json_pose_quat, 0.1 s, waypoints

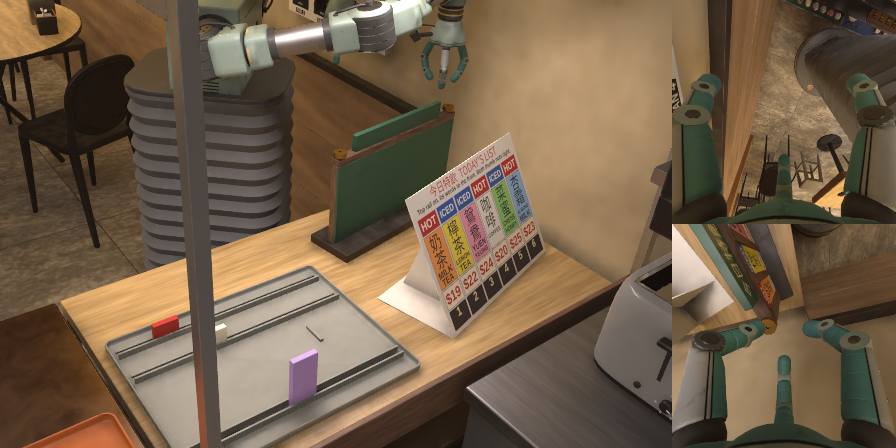R 575 29 318, 0 0 -100, 4 100 0, 50, tips 0 -33 147, 28 17 147, -28 17 147. L 299 263 288, 0 0 -100, 0 -100 0, 142, tips 0 82 147, 71 -41 147, -71 -41 147. Base. Camera 457 -1698 974, -6 84 -54, 99 10 5
{"right": {"position": [0.575, 0.029, 0.318], "rotation": [0.001, 0.022, 1.000, -0.001], "gripper": 0.050, "thumb": [0.000, -0.033, 0.147], "index": [0.028, 0.017, 0.147], "middle": [-0.028, 0.017, 0.147]}, "left": {"position": [0.299, 0.263, 0.288], "rotation": [0.001, 1.000, 0.000, -0.001], "gripper": 0.142, "thumb": [0.000, 0.082, 0.147], "index": [0.071, -0.041, 0.147], "middle": [-0.071, -0.041, 0.147]}, "base": [0.000, 0.000, 0.000]}

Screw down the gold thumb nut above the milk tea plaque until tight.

{"right": {"position": [0.504, 0.084, 0.342], "rotation": [0.000, 0.020, 1.000, -0.001], "gripper": 0.058, "thumb": [0.000, -0.036, 0.147], "index": [0.031, 0.018, 0.147], "middle": [-0.031, 0.018, 0.147]}}
